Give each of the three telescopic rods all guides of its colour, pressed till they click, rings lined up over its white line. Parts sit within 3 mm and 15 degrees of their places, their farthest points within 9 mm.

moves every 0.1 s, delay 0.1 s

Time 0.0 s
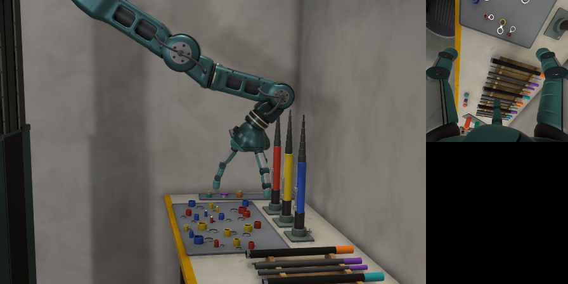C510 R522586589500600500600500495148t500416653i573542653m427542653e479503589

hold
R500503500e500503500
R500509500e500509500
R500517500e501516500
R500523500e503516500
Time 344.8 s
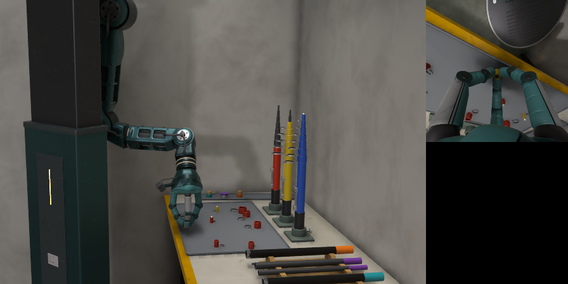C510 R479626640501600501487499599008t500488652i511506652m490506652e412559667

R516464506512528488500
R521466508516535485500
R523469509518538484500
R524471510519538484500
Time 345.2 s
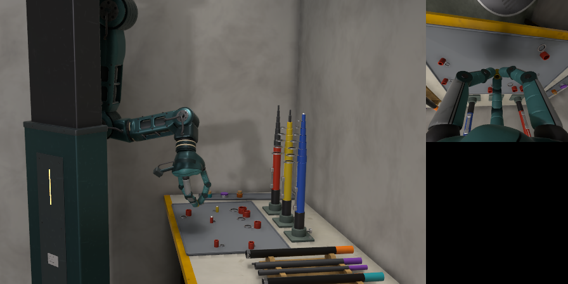C510 R487611644525596515528478593008t500488652i511506652m490506652e414560668

R524472510520538485500
R524472510521538485500
R525472510521537486500
R526472511521537487500
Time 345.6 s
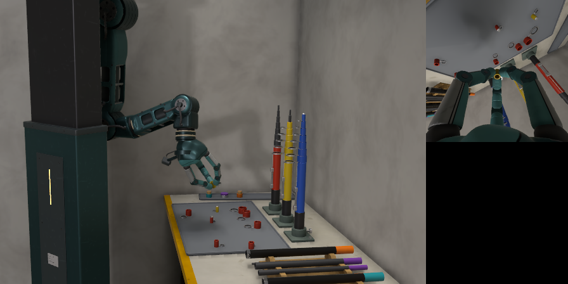C510 R499598648556581519563444554008t500488652i511506652m490506652e417560667

R526472510522536488500
R526471510523536489500
R526471510524535490500
R526470510525535492500
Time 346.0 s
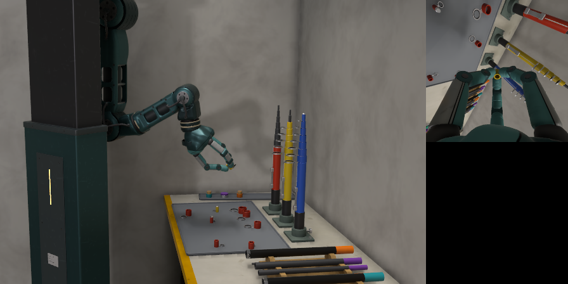C510 R511585653576565506565424495008t500488652i511506652m490506652e420560666

R526469509526534495500
R526468509526533498500
R527467508526532500500
R527467508527531502500
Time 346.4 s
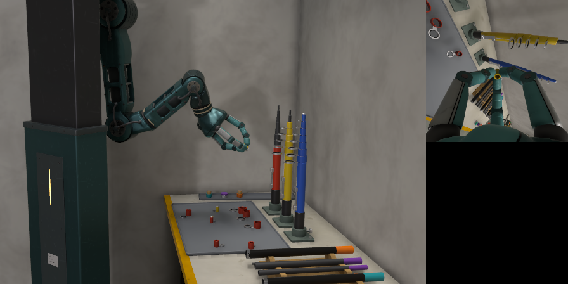C510 R522571657579561489543434438008t500488652i511506652m490506652e429560664

R527466508528531504500
R526465507528531507500
R527465507527530510500
R528464506527529512500
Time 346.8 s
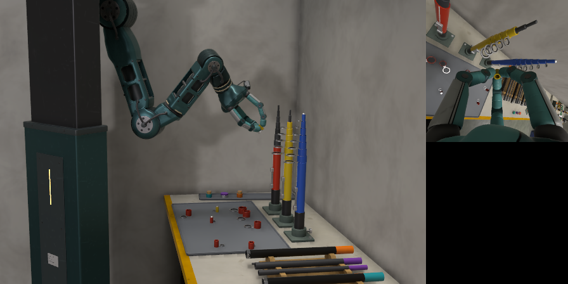C510 R534556660566573483509469405008t500488652i511506652m490506652e449557661

R528464506526529515500
R529465505524529518500
R530469505521527522500
R529475505517525524500
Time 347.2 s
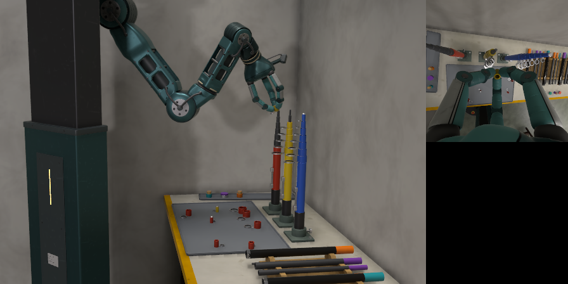C510 R546541663539592490470502405008t500488652i511506652m490506652e475543658

R527485504512521524500
R524496503508516522500
R515504502504509515500
R506509501501503506500
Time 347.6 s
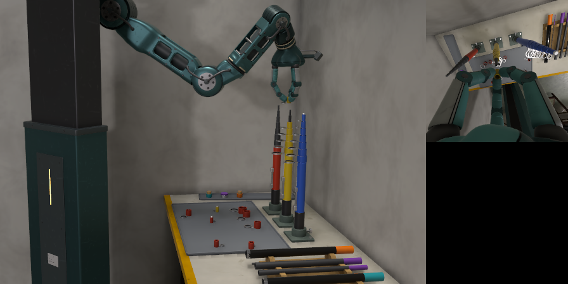C510 R556536665503600500443501418008t500488652i511506652m490506652e494524656

R500508500500501501500
R499505500
hold
hold
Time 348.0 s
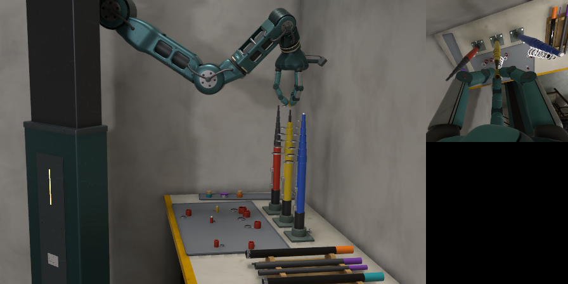C510 R557539665500600500442500419008t500488652i511506652m490506652e496522656

hold
R500503500t500505498i493495496m507496497
R500507500t500504499i495496497m505497498
R499512500t500503499i496496497m504498498
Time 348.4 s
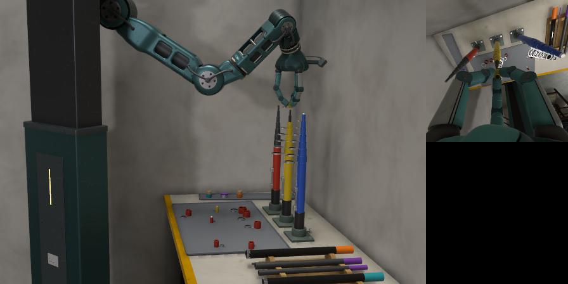C510 R557540665500600500442500419008t500488652i511506652m489506652e495523657

R499515500t500502499i497497498m503498498
R500515500i497497498
R500514500t500502499i498497499m502498499
R500512500t500502499i498498499
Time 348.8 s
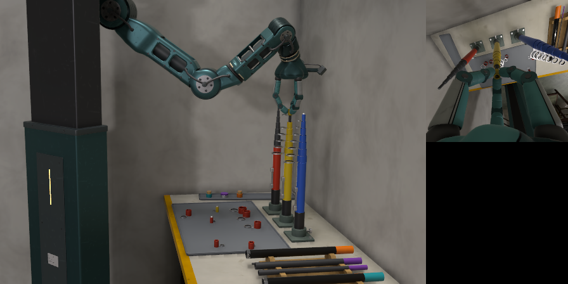C510 R557546665500600500442500419009t500487652i511507652m489506652e493526657

R500510500t500501499i498498499m501499499
R500506500t500501500i499499500m501500500
R500503500t500499500i500500499m500500499
Rt500499500i501501500m499501500
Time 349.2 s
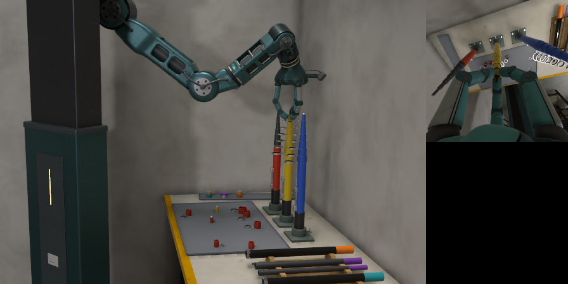C510 R557550665500600500442500419010t500486652i512507652m488507652e491528657

R500498500t500498500i502501500m498501500
R500493500t500497500i502501500m498501500
R500488500t500496500i503502500m496502500
R500490500
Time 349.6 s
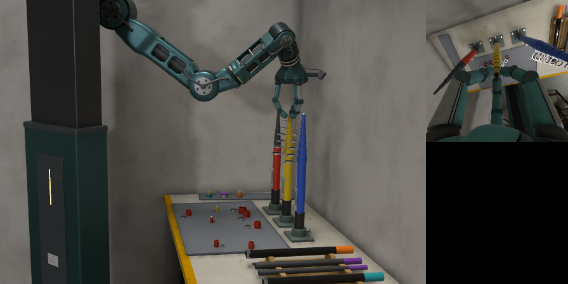C510 R557548665500600500442500419015t500484652i514508652m487508652e492527657

R500495500t500503500i498499501m502499500
R500497500t500505500m504498500
hold
R500498500t500505500i495497500m504498500
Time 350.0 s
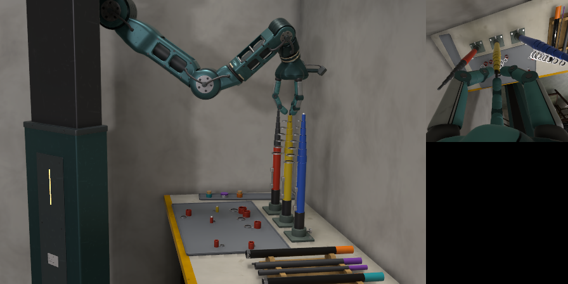C510 R557545665500600500442500419013t500486652i513508653m487507652e493526657

Rt500505500i495497500m504498500
Rt500505500i495497499m504498500
Rt500505500i495497499m504497500
R500501500t500499500i495497500m504497500
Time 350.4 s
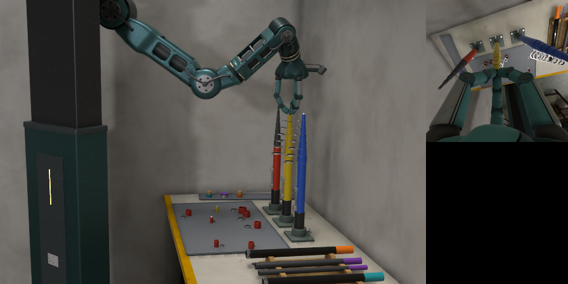C510 R557545665500600500442500419003t500490653i508505653m491505653e493526657

R500503500t500503498i497498498m503498498
R500505500
R500508501
R500511501
